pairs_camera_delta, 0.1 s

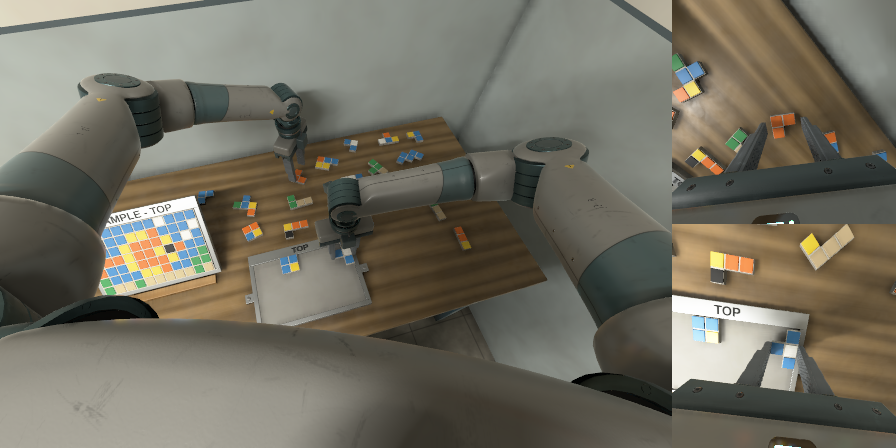R 19 77 779, 0 48 88, 97 -23 13, 48. L -128 -178 922, 0 47 88, 33 -84 44, 63. Base. Head 9 62. Camera 770, 0 -47 -88

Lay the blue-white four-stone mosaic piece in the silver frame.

R: position x=+0 y=+2 z=+1 rotation rx=-0.1 ry=-0.2 rz=-0.5 grip=-10 | L: position x=-1 y=+5 z=+5 rotation rx=-0.1 ry=-0.2 rz=-0.5 | base forward=+0 left=+0 turn_left=+0.0
